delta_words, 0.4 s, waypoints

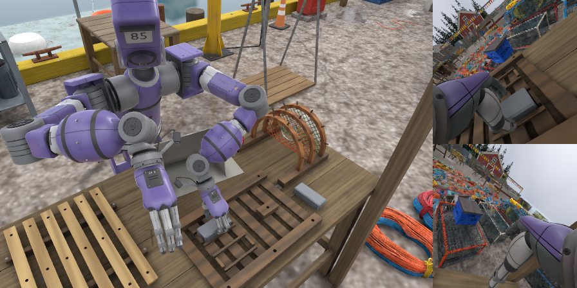R -90 577 406, 8 96 -26, 37 -27 -89, 96, tips 15 -12 123, 21 106 124, 4 106 125, -13 107 122. L 14 907 658, 4 100 2, -62 1 78, 59, tips 15 -9 124, 23 -84 126, 6 -84 125, -10 -41 66. Base. Camera 962, 1 64 77, 100 -2 0

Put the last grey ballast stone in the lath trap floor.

R down 1 tipaway 0t500500500i500500500m500500500r500500500 L right 23 up 56 away 11 ccw 10 open 4t500502501i500498500m500498500r500500500 B500500500
